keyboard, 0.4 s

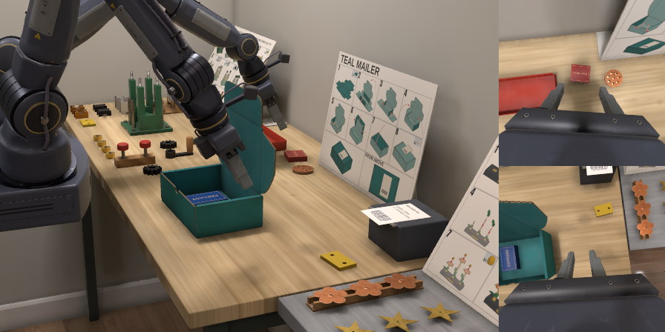R -13 478 1312, 41 90 15, 35 0 -94, 28. L 79 529 1902, 43 90 8, 18 0 -98, 68. Base. Camera 640, 0 33 95, 100 0 0

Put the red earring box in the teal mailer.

L> d34 f32 w13
